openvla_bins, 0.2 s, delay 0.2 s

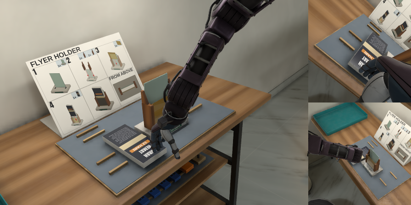R 33 139 853, 19 94 28, -65 -9 75, 75, tips 12 -5 105, 17 83 105, 3 83 105, -10 84 102, -23 83 88. Base. Camera 634, -8 -87 -49

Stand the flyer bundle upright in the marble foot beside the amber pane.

128 132 131 128 128 128 236 128 128 128 128 128 128 128 128 128 128 128 128 128 128 128 128 128 128
